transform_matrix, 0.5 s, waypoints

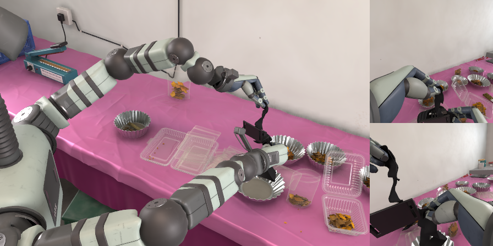R 725 69 196, 29 84 -47, 96 -25 13, 0, tips 13 32 105, 18 42 105, 3 40 106, -10 39 102. L 697 112 322, 54 -49 -68, -76 -64 -14, 0, tips 13 -33 105, 19 -42 106, 3 -40 105, -10 -38 102. Camera 308 -646 843, 18 79 -59, 98 -21 1
right matrix: 0.008 0.958 0.285 0.725 0.487 -0.253 0.836 0.069 0.873 0.133 -0.469 0.196; gripper: 0.000; thumb: 0.013 0.032 0.105; index: 0.018 0.042 0.105; middle: 0.003 0.040 0.106; ring: -0.010 0.039 0.102
left matrix: 0.364 -0.756 0.544 0.697 -0.592 -0.639 -0.491 0.112 0.719 -0.143 -0.680 0.322; gripper: 0.000; thumb: 0.013 -0.033 0.105; index: 0.019 -0.042 0.106; middle: 0.003 -0.040 0.105; ring: -0.010 -0.038 0.102

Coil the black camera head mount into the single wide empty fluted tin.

right matrix: 0.017 0.958 0.287 0.726 0.488 -0.258 0.834 0.068 0.872 0.126 -0.472 0.196; gripper: 0.029; thumb: 0.013 0.018 0.104; index: 0.018 0.060 0.105; middle: 0.004 0.059 0.105; ring: -0.010 0.059 0.102
left matrix: 0.364 -0.756 0.544 0.698 -0.592 -0.639 -0.491 0.111 0.719 -0.144 -0.680 0.322; thumb: 0.018 -0.070 0.083; index: 0.015 -0.019 0.092; middle: 0.004 -0.031 0.099; ring: -0.010 -0.039 0.102
